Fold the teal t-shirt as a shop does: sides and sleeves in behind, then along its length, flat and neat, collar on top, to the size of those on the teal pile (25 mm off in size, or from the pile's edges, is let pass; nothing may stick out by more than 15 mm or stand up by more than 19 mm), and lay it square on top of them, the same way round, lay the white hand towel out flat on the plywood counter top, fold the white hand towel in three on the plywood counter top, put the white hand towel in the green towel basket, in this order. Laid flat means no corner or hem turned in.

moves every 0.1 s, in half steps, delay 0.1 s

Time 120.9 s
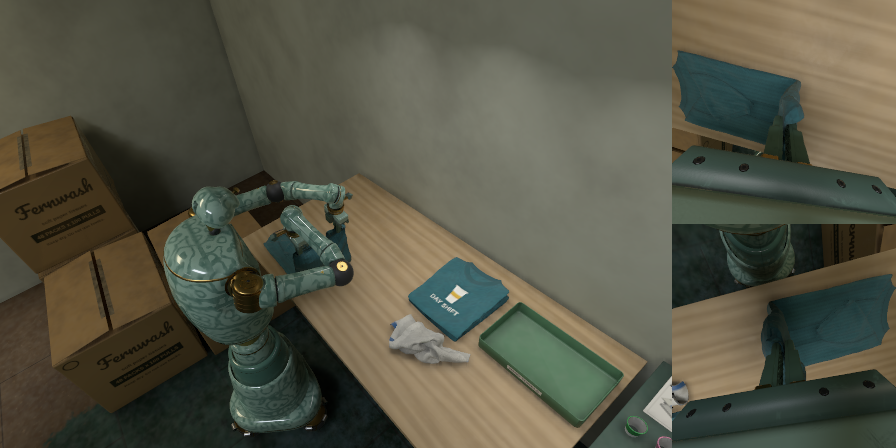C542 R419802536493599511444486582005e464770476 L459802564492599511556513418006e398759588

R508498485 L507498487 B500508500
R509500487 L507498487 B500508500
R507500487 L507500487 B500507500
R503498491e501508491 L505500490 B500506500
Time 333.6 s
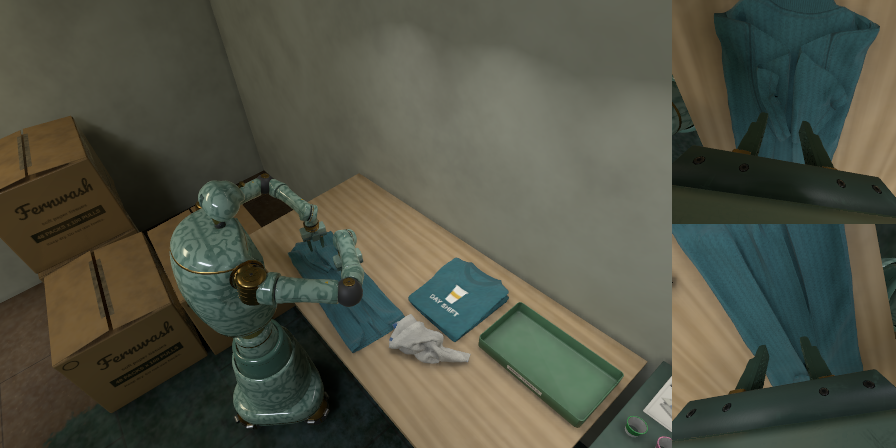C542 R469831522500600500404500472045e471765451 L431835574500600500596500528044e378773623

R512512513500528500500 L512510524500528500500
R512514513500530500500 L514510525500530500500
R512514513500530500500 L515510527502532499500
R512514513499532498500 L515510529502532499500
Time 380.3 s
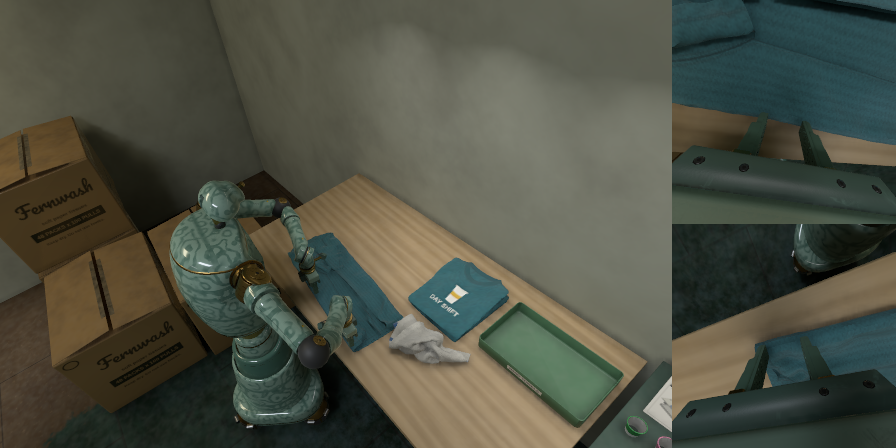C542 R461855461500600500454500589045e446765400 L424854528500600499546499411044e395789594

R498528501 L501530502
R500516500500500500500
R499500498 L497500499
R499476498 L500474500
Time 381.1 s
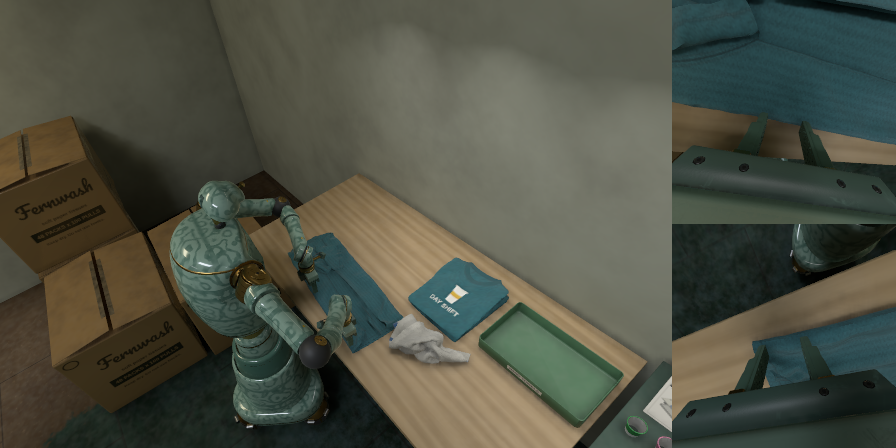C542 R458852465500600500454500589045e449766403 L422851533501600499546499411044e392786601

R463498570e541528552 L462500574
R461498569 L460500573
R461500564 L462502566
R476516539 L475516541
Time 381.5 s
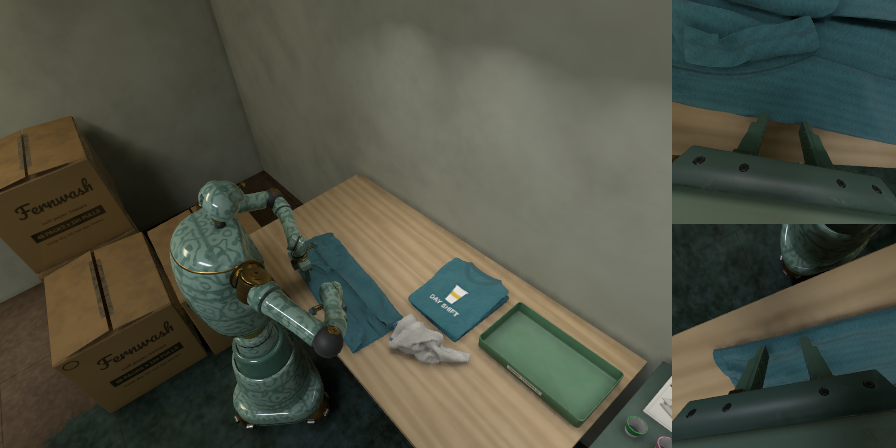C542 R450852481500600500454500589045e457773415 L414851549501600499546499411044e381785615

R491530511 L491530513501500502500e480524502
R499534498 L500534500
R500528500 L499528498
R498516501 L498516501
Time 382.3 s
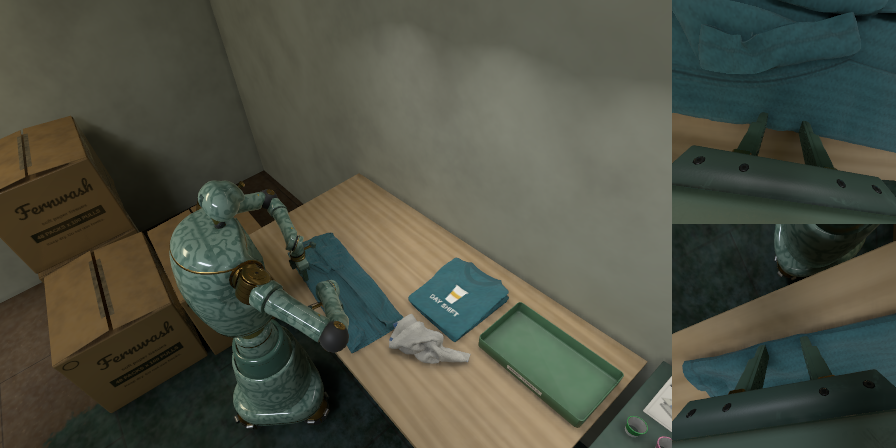C542 R448855484500600500454500589045e458775417 L412855553500600499546499411044e378786617

R466486561 L468486558
R460498573 L462498573
R460498573 L460500575
R459498571 L460500573
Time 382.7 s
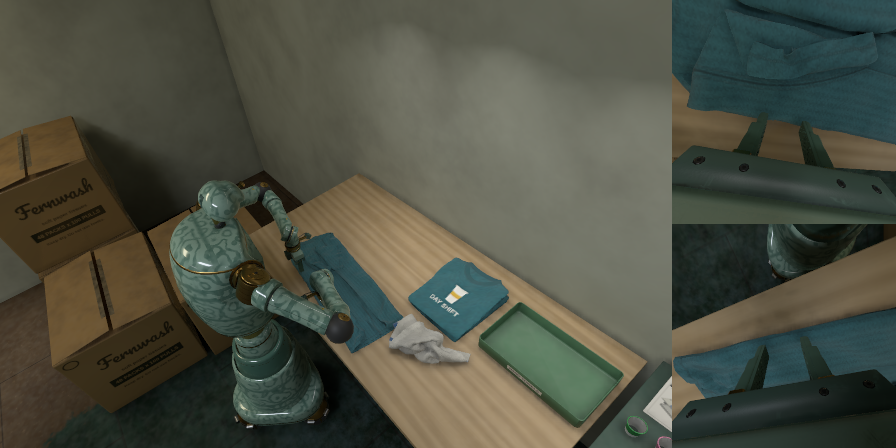C542 R441852497500600500454500589045e464780433 L405851566501600499546499411044e365782627

R462502566 L462502566
R478516543 L478516543
R491528513 L493530513
R499532498 L499532498
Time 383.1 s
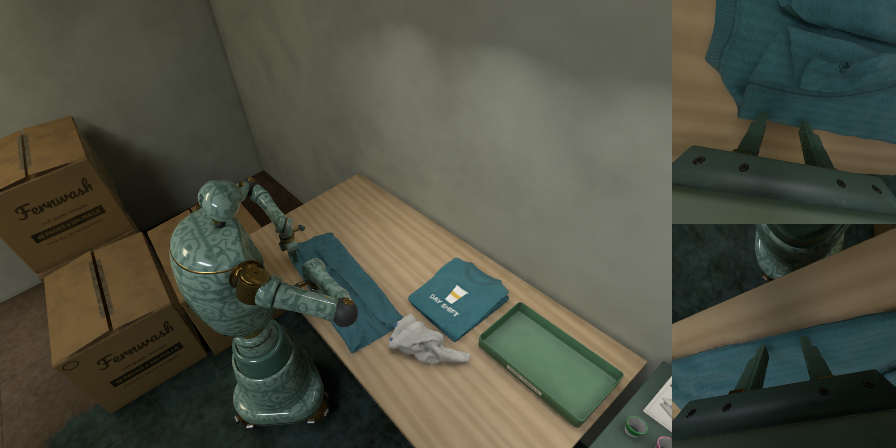C542 R435855508500600500454500589045e465785445 L399854577501600499546499411044e354782632

R501530497 L499528498
R500518500 L498518501
R498500501 L500500500
R499474498 L500472500
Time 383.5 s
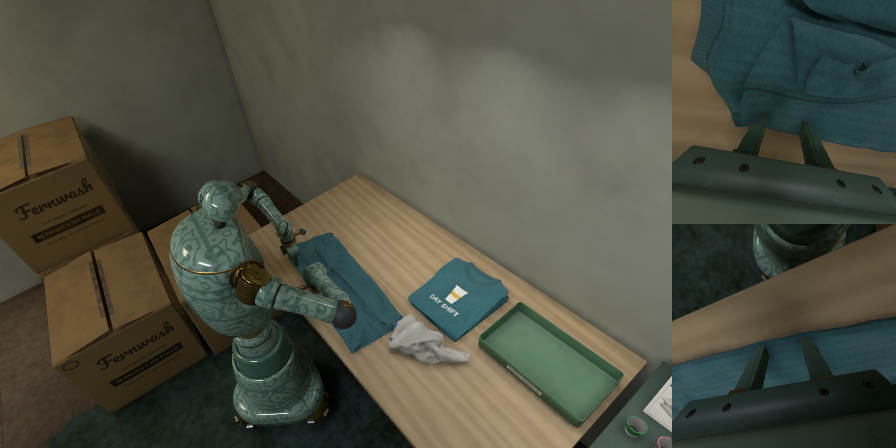C542 R435859508500600500454500589045e464787445 L399859577500600499546499411044e354784631

R499452498 L500450500
R500462500 L500462500
L499486498
R500498500 L500498500
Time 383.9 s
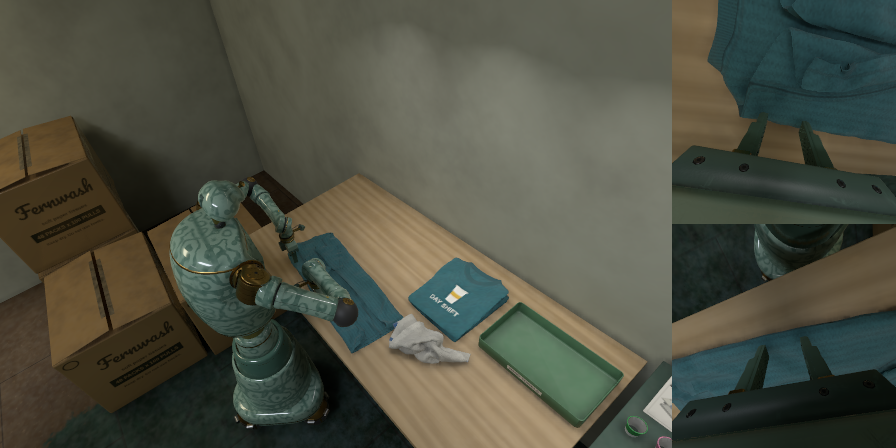C542 R435852508500600500454500589045e466783444 L399852577501600499546499411044e355780632

hold
hold
hold
R529498472 L515498502
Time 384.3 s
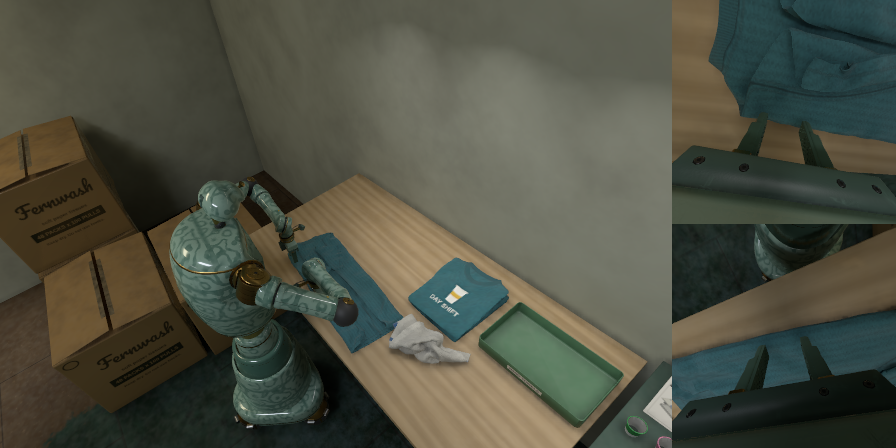C542 R435852508500600500454500589045e466783444 L399851577500600499546499411044e355780632

R558498444 L532496503
R569498433 L540496502
R568498435 L539496503
R567498438 L537496505
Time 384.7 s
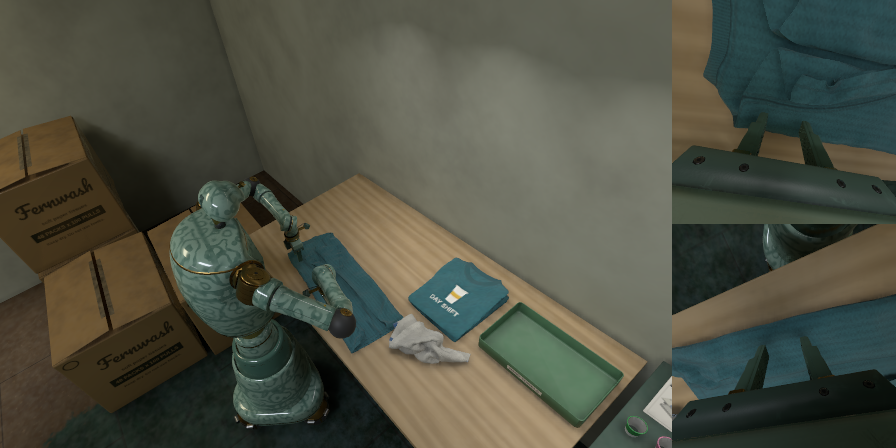C542 R449852495499600500454499589045e462777427 L407851578500600499546499411044e360779631

R568498437 L537496505
R568496435 L537496503
R568496435 L537496503502500499500
R568498437 L537496505
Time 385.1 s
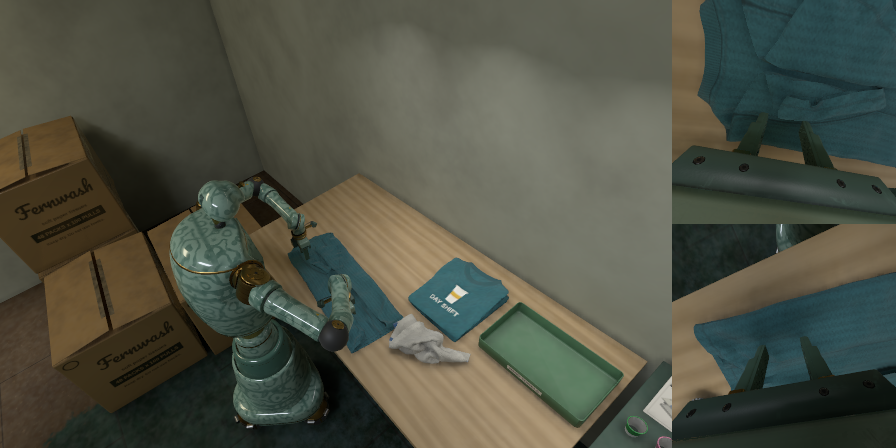C542 R464851481499600500454499589045e457771413 L415850579500600500546500411044e365779628

R561502441 L535498506
R537516463 L521514502500500500500
R513532488 L506532500
R499536498 L498538501
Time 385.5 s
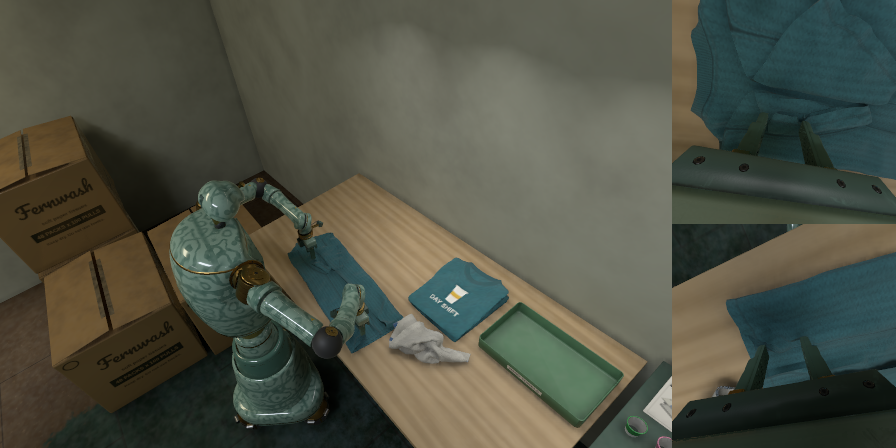C542 R473855472499600500454499589045e454770410 L420853579500600500546500411044e368781626

R498532501 L498534501
R498520501 L497520499
R500500500 L499500498
R498470501 L498470501
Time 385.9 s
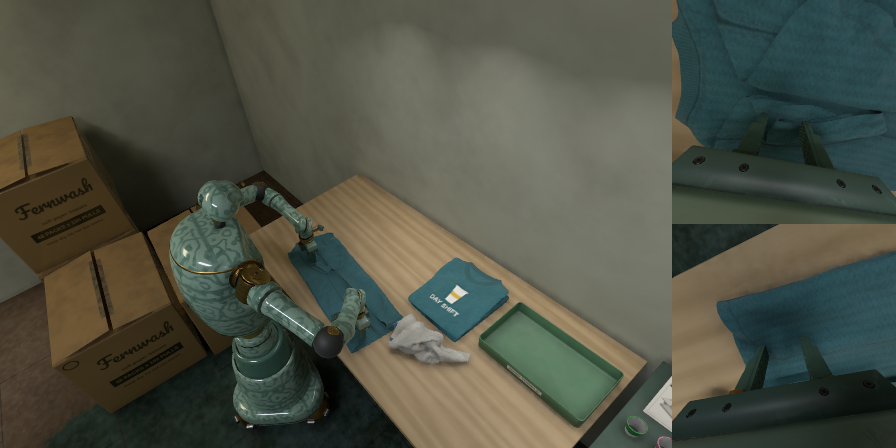C542 R472859472500600500454500589045e454771411 L420857579500600500546500411044e368783625

R503444503 L505444494
R521456512e510478505 L524456463
R538486522e521496527 L545486428
R549500529 L555502414
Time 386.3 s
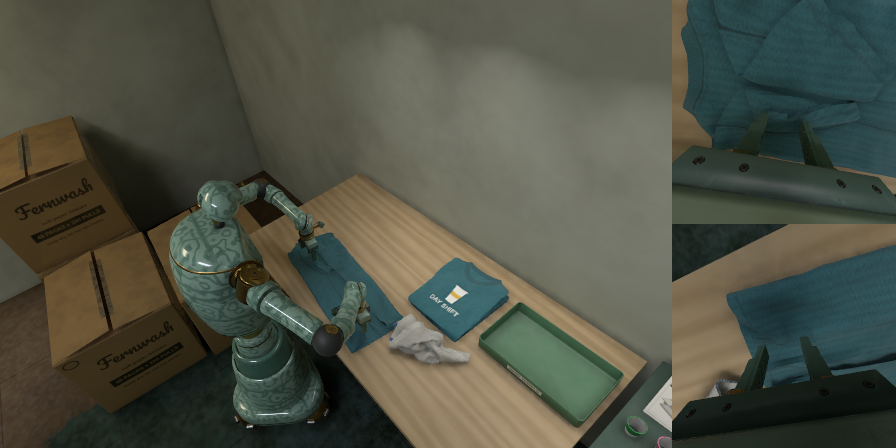C542 R477851475500600500454500589045e456768412 L425850571500600500546500411044e376780622

R549500531 L556502409
R547498529 L554500410
R547498529 L554500412
R549498529 L554500412
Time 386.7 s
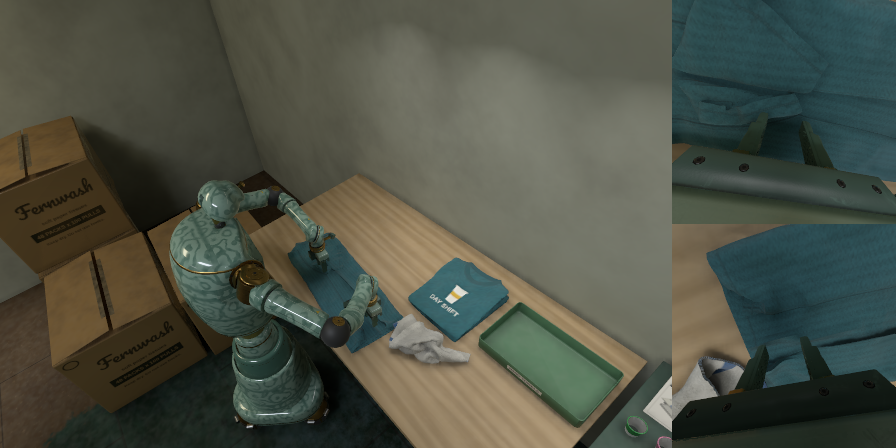C542 R488851482499600500454500589045e461771420 L437850551499600500546500411044e392782605

R543502524 L552504417
R526518515 L532518448
R508532506 L507532483
R499536503499500498500 L498538501
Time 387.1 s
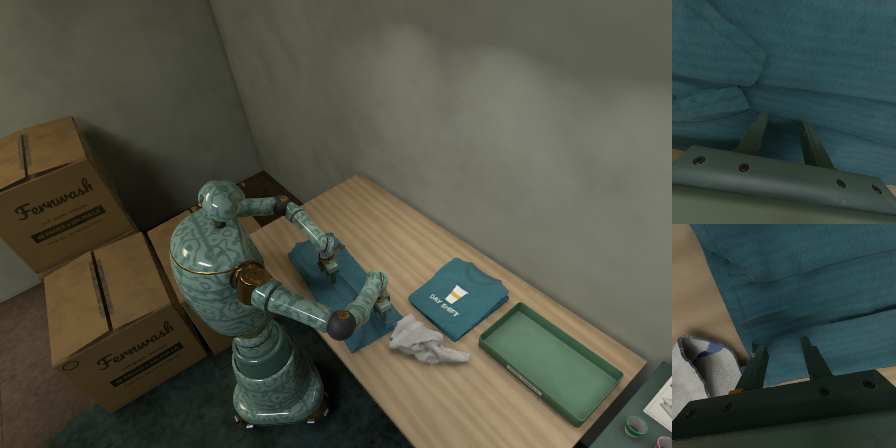C542 R494855485499600500454500589045e463774426 L444854540499600500546500411044e398785593

R498532501 L499532503
R497520499 L500518500
R499500498 L500500500
R499470498 L500468500
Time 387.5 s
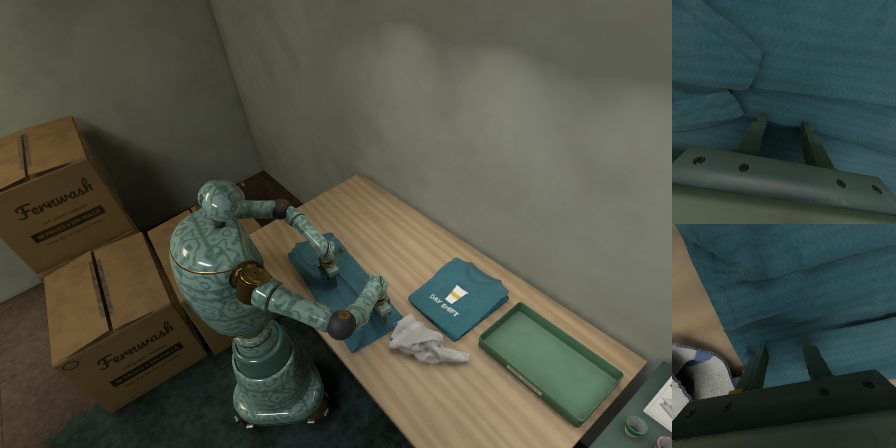C542 R494859485500600500454500589045e463775427 L444858540500600500546500411044e397787592

R503444503 L504444501
R525456526 L521458508
R547484550 L540486515
R559500563 L550498518
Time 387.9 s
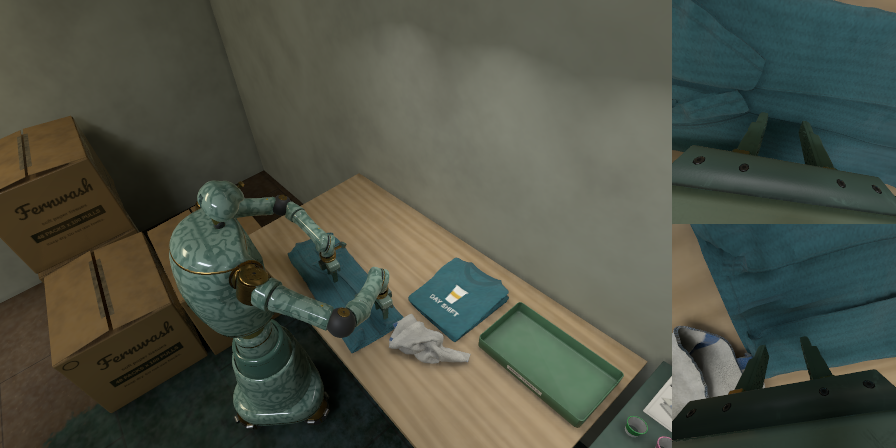C542 R499851491500600500454500589045e466773432 L449850542500600500546500411044e399782592

R556504560 L547502517
R532516536 L528518510
R509532510 L507532502
R499538498 L499536498
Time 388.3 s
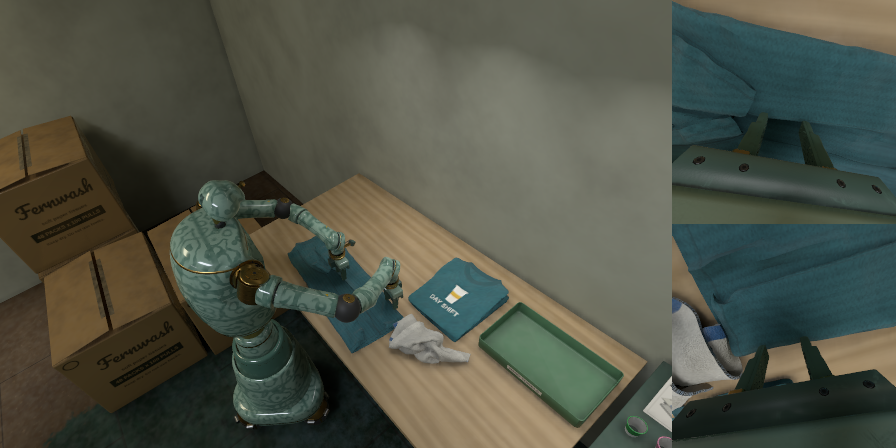C542 R507855499499600500454500589045e468777444 L456854544499600500546500411044e400784587

R498532501 L499532498
R500520500 L500520500
R500500500 L498502501
R499472498e505480490 L498470501
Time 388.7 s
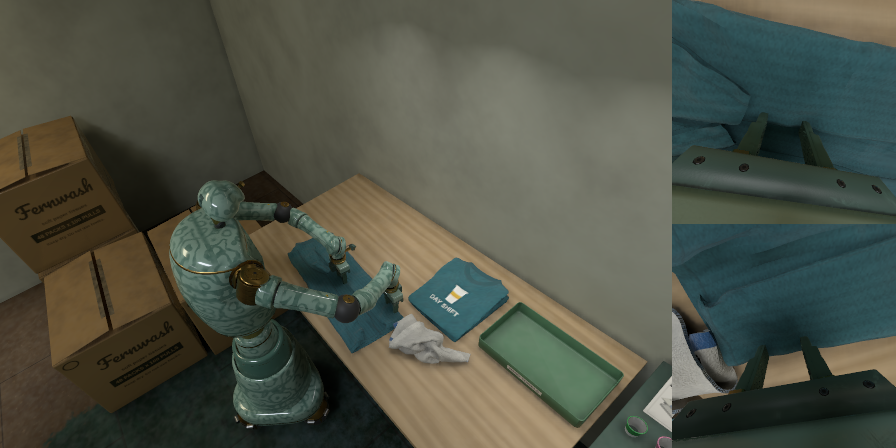C542 R507859499500600500454500589045e467779445 L456858544500600500546500411044e399787586

R499446498e507466483 L501444502
R498456501 L500456500
R498482501 L497482499
hold
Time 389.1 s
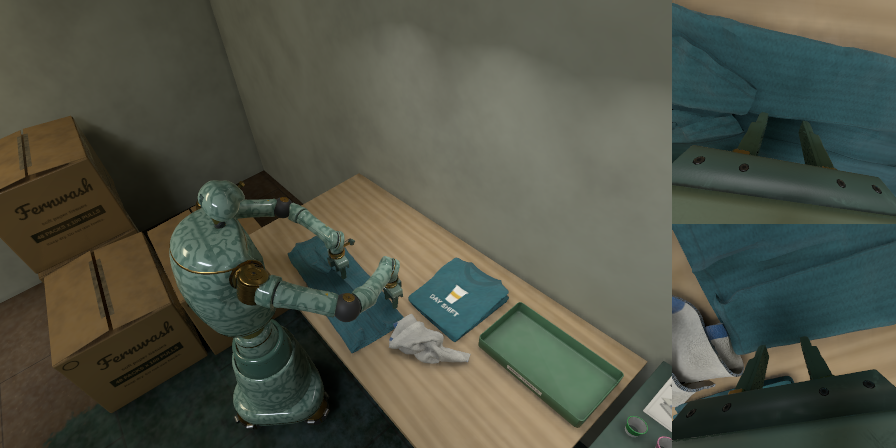C542 R507851499500600500454500589045e468774442 L456850544500600500546500411044e400782589

hold
R505476482 L511486509
R509454462 L520470519
R512456452 L523466520
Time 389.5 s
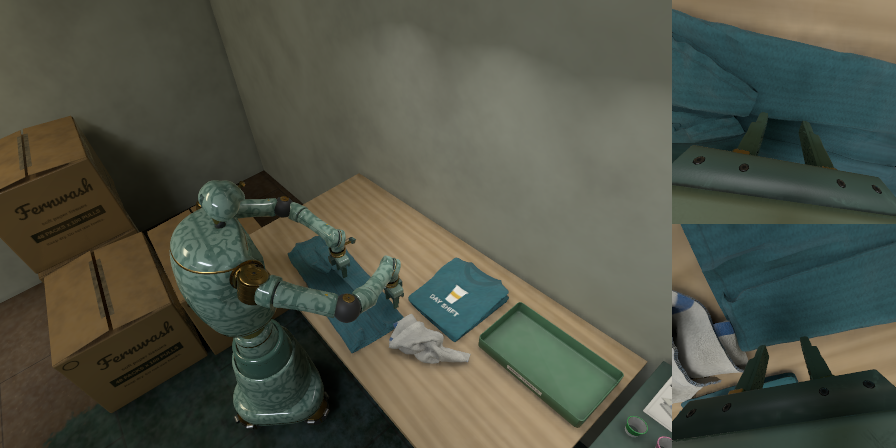C542 R508846495500600500454500589045e468772438 L458847546500600500546500411044e401781589

R516470449 L522472518502500499500
R522484441 L519476515
R529496430 L518476511
R532502421 L516478510
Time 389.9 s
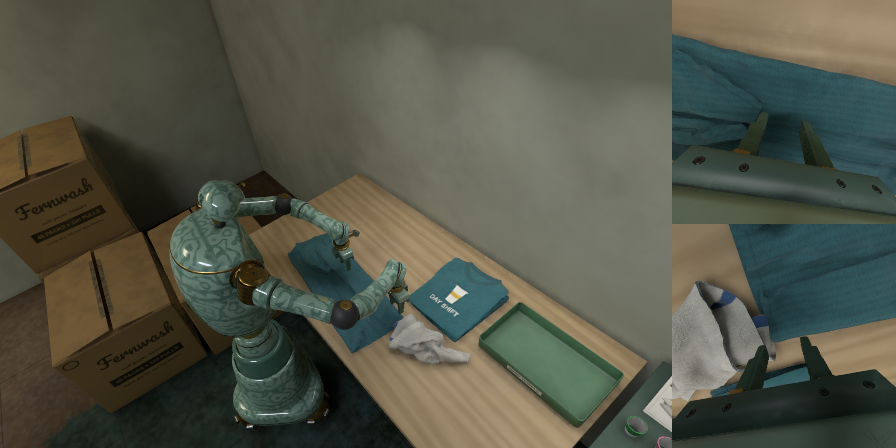C542 R513842482500600500454500589045e466769430 L463842549500600500546500411044e402777588

R532502421 L513482509
R524502442 L513486507
R516508464 L511486507
R509522481 L508488506
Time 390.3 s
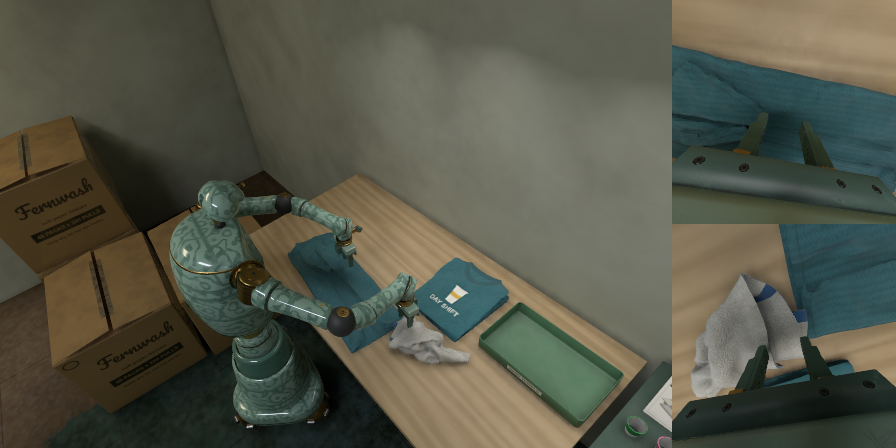C542 R519843469500600500454500589045e464770426 L466838551500600500546500411044e403775587

R502536493 L508490506
R499548498 L508490504
R498552501 L505492503
R498544501 L503494503
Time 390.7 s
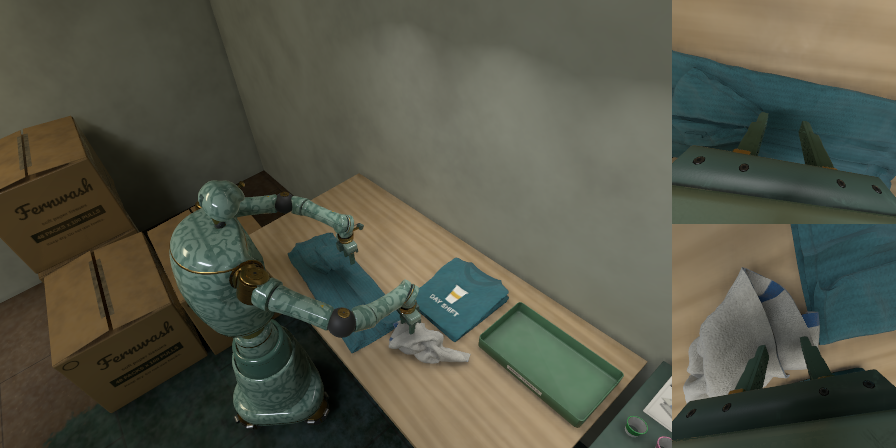C542 R519853468500600500454500589045e464774429 L467836552500600500546500411044e404774586

R501530496 L503496503
R503520491
R507518483
R511518474
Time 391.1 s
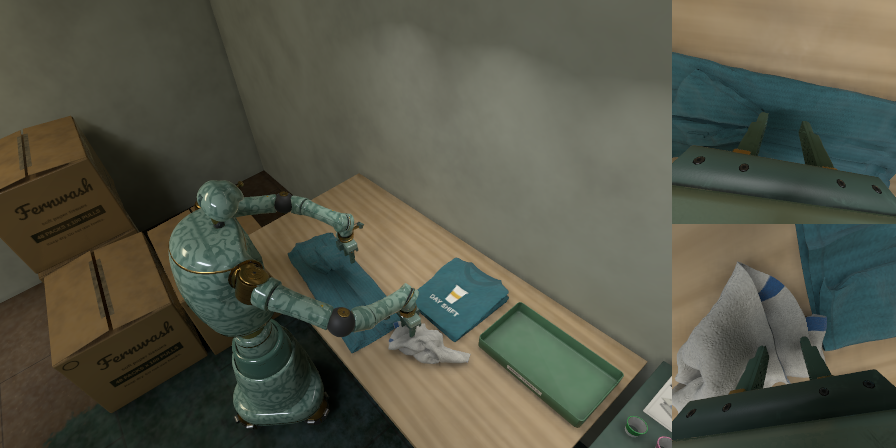C542 R520855467501600500454500589044e464775429 L467836553500600500546500411044e404774586

R514516464
R515516460
R513516460
R508516466
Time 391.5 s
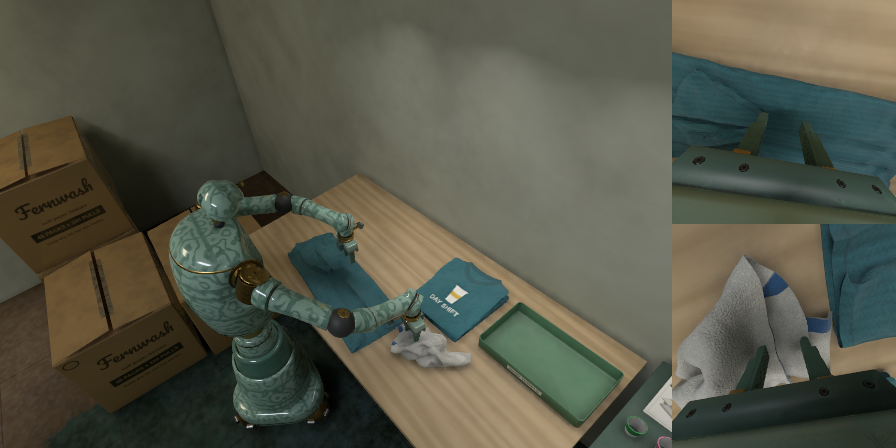C542 R524855461501600500454500589044e464776429 L467836553500600500546500411044e404774586

R504514474
R500506481
R498494488
R498472492501502502500e500478485
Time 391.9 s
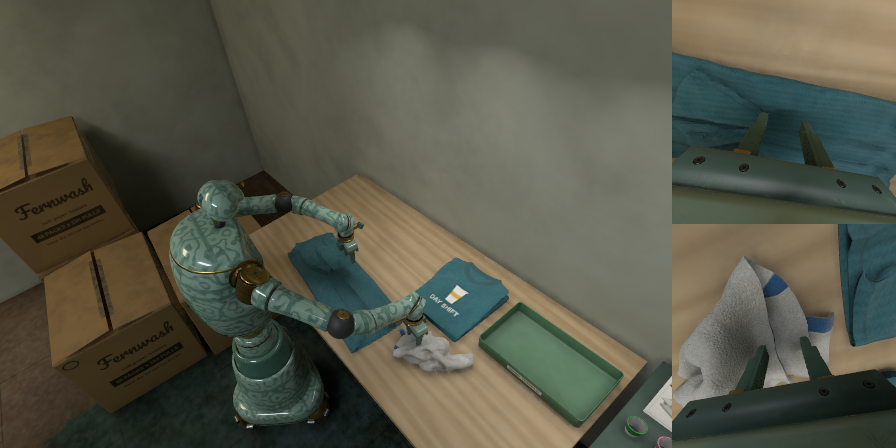C542 R524854457501600500454501589045e463775427 L468836553500600500546500411044e404774586

R495450497
R494440502
R493442504
R489456505
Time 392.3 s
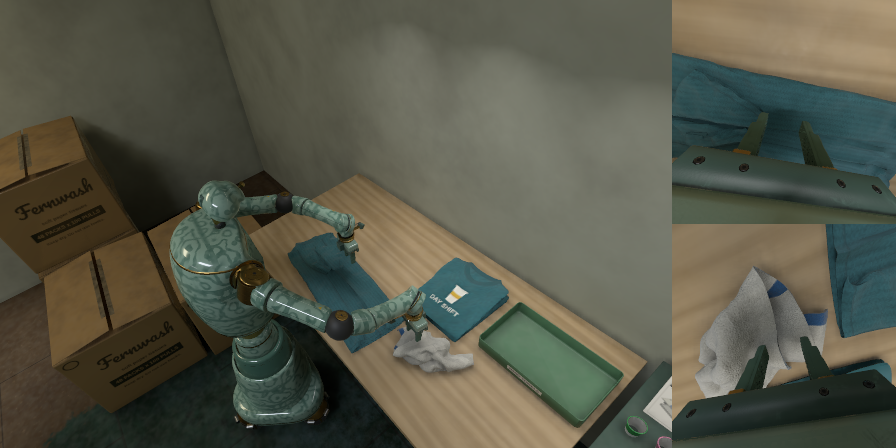C542 R523843457500600500454500589045e463769423 L468836552500600500546500411044e404774586

R480470504
R463478503
R447482506
R431486507
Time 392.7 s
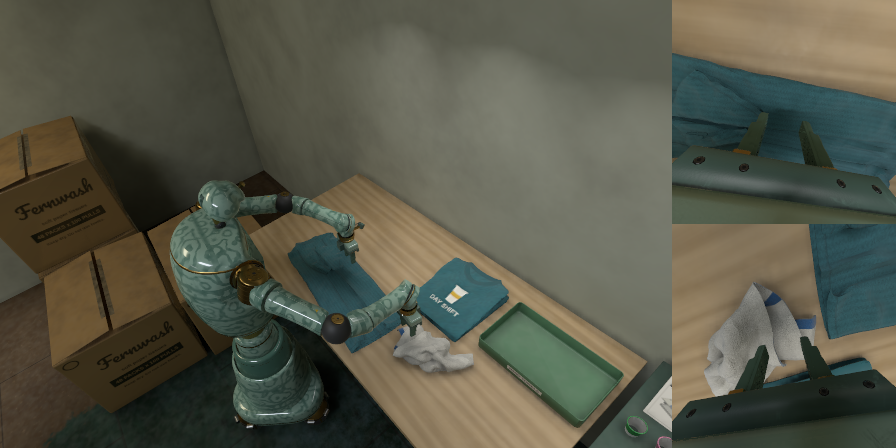C542 R516838458500600500454500589045e460766416 L468836552500600500546500411044e404774586

R416488507
R404492507
R404494507
R439496504
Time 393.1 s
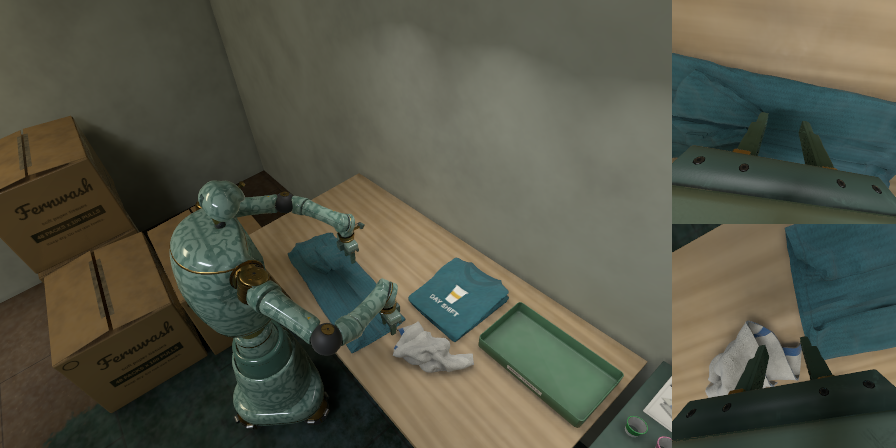C542 R496836460501600500454501589045e452762406 L468836552500600500546500411044e404774586

R478500503
hold
hold
hold
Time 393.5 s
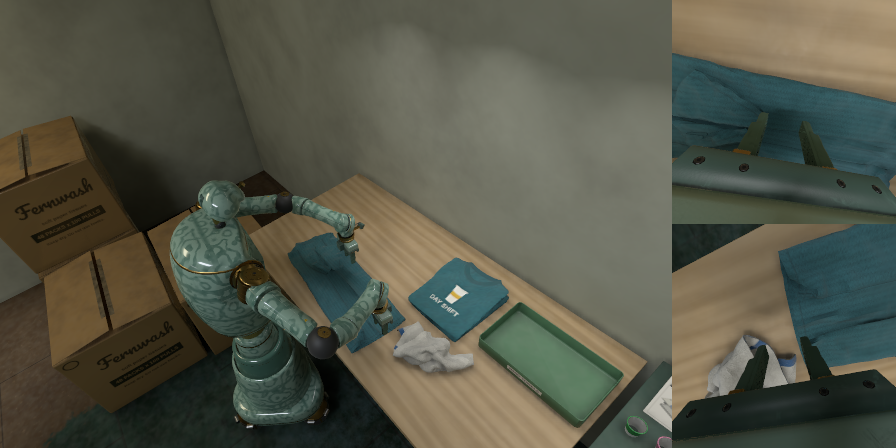C542 R494836460500600500454500589045e452762405 L468836553500600500546500411044e404774586

B500497500
B500492500
B499486500
B499480500
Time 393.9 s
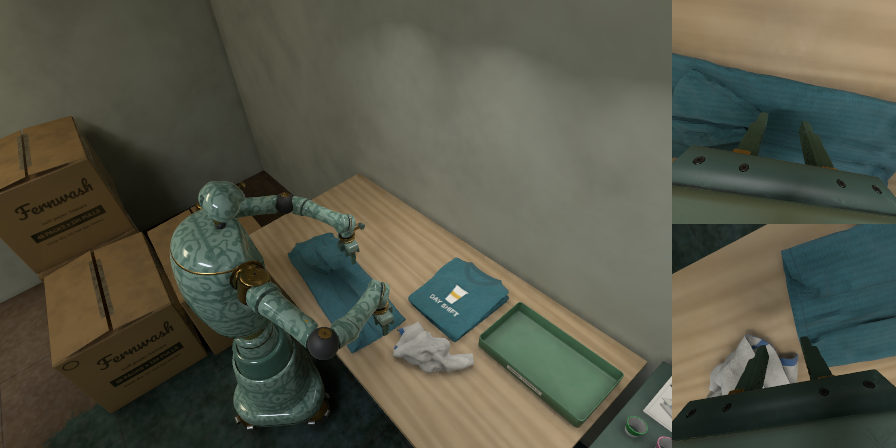C542 R495836458500600500454500589045e453762402 L469836550500600500546500411044e406774583

B499474500
B499470500
B498465500
B498461500
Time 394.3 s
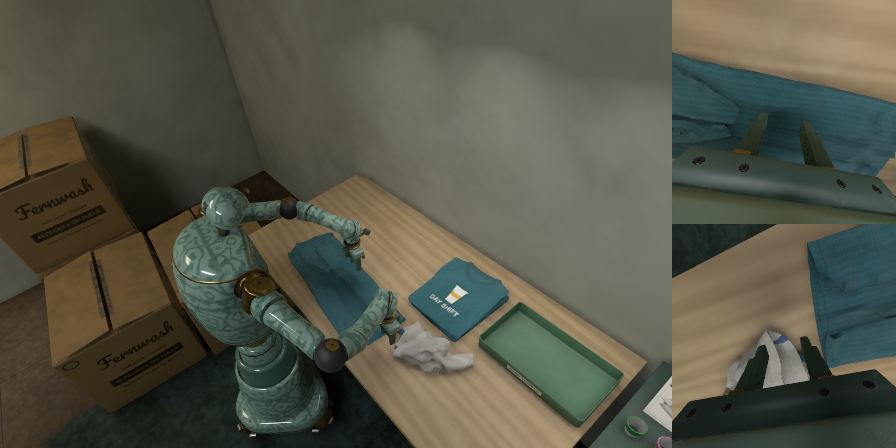C542 R502836446500600500454500589045e459762390 L476836538500600500546500411044e412774572

B498458500
B498454500
B498453500
B497451500
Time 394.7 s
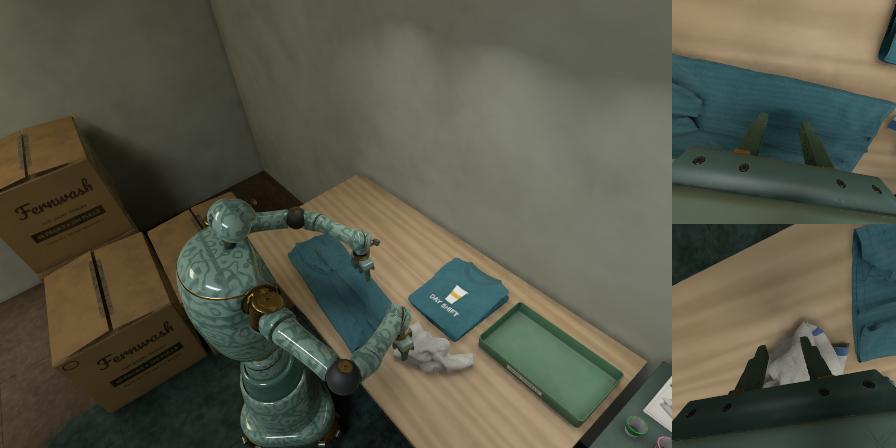C542 R511836428500600500454500589045e469762373 L485836521500600500546500411044e421774554

B497450499
R497498499 L497498499 B498450499
B498449500
B498451500
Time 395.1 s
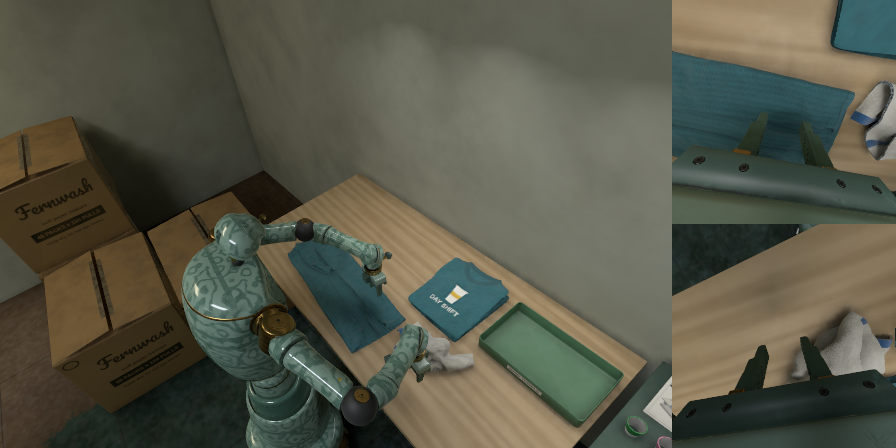C542 R521836408500600500454500589045e479762353 L495836500500600501546500411044e432774534

B498453500
B498456500
B498459500
B498463500
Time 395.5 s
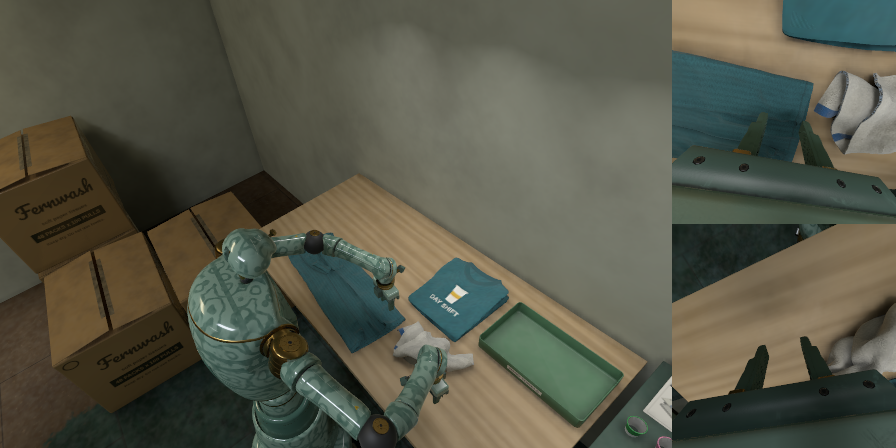C542 R531836391500600500454500589045e488762335 L505836483500600501546501411044e441774517

B498467500
B498471500
B499476499
B500482500
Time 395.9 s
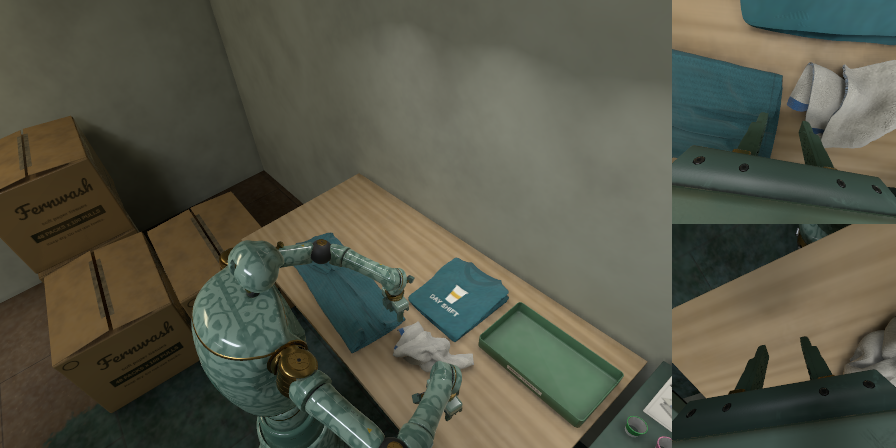C542 R537836379500600500455500589045e494762324 L511836471500600501546501411044e447774505

B500488500
B499494500
hold
hold
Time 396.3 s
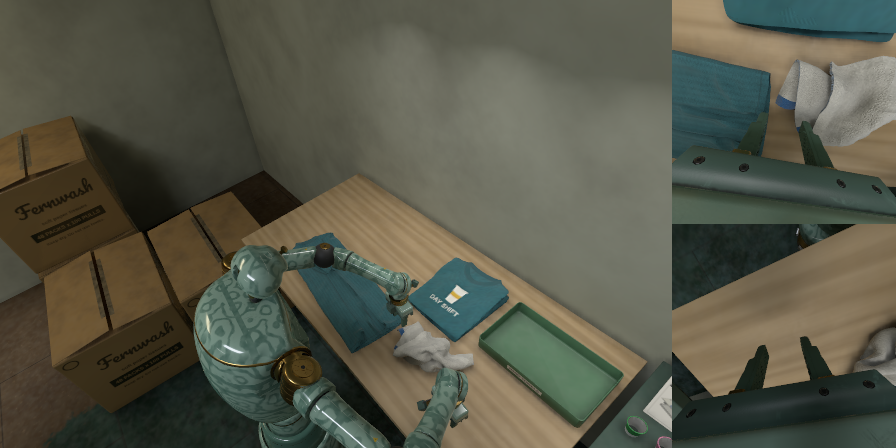C542 R538836376500600500455500589045e496762321 L512836468500600501546501411044e449774502

hold
hold
hold
hold
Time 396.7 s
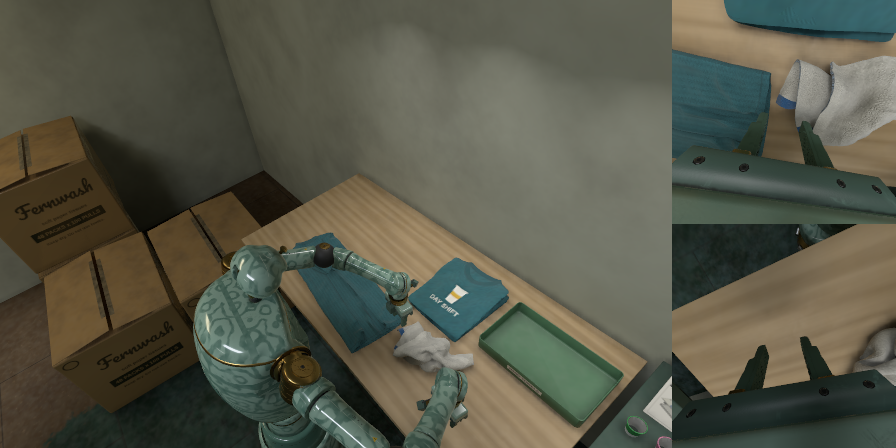C542 R538836376500600500455500589045e496762321 L512836468500600500546500411044e449774502

R476498518500500500495 L498500507500500500495
R454500535 L498502513503500501500
R443500545 L496504516
R436500551 L495504516503500501500
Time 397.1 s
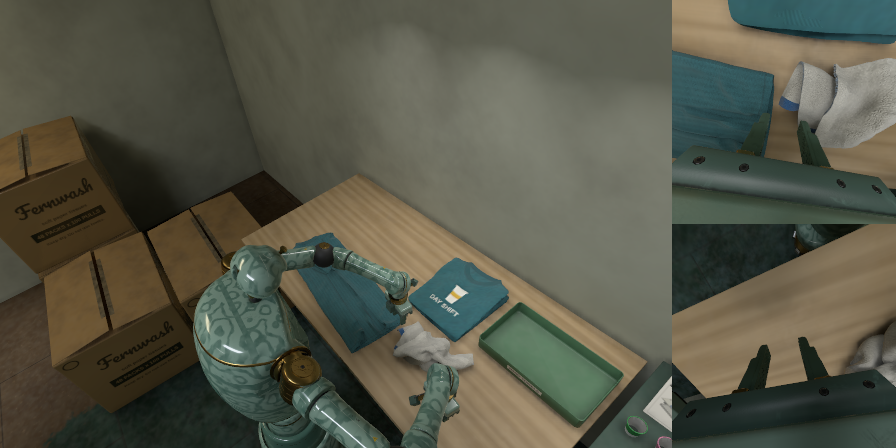C542 R530836383500600500455500589040e496763321 L512836471499600502546502411039e448774503

R430500557 L495504518503500501500
R427502560 L496504520503500501500
R422502566 L496506520505500503500
R419502571 L496506520505500503500
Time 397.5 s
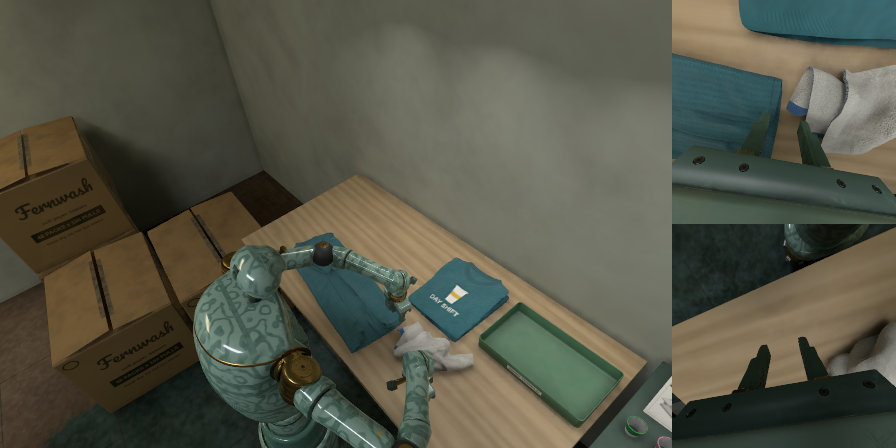C542 R514836396500600500455500589040e500766327 L511838475498600504546505411039e448774504

R420504573 L497506518505500503500
R423506576 L496508516
R430506578 L497508511504500501500
R435506581e535518594 L498508507505498503500
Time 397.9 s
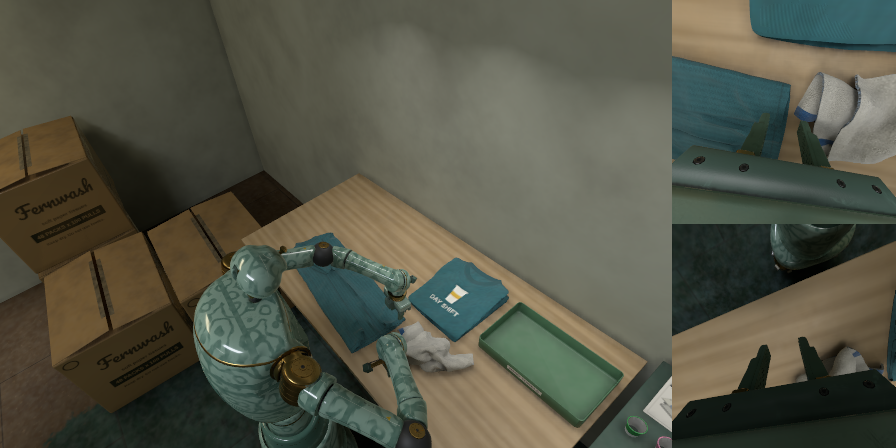C542 R498838413500600500454500589040e508772343 L511840478496600507546508412039e448775505

R441506579503498501500 L499508503
R446508577505498503500 L498510501
R448510577506500505500 L500510500
R452512574506500505500 L500508500
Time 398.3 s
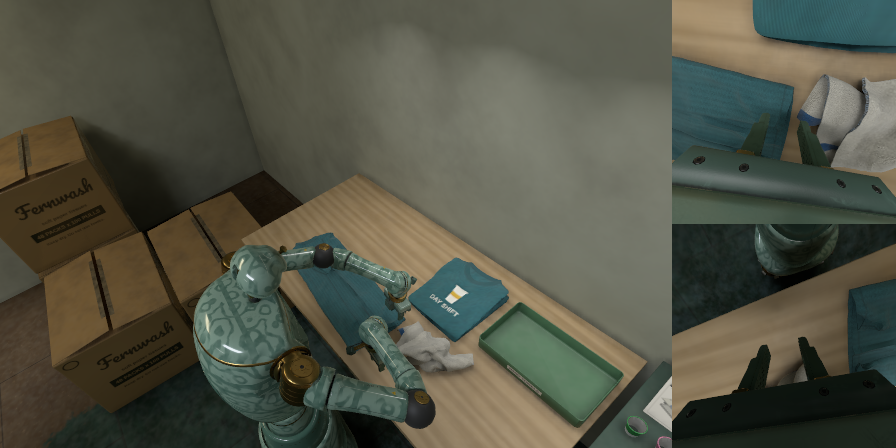C542 R485840430499600502454498589040e513776363 L511842479495600509547510412039e448776503

R454514569505500503500 L499510498
R459514563505500503500 L497510499
R463514557507500502500 L497508499
R466514552 L500508500
